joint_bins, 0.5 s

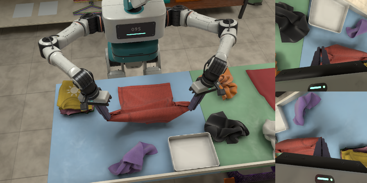R joints 107 37 -95 73 -69 86 -121, 571 -186 112, 9 26 -96, -37 -89 -27, 3. L joints 109 40 -99 73 -67 85 -124, 571 211 111, 9 -26 -96, 37 -89 27, 7. Torso joints 210. Base. Camera 1194 -113 1115, -60 7 -80, 12 99 -1

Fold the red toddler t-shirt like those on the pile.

125 121 129 102 128 133 110 0 124 114 130 103 128 131 118 16 128 128 128 128
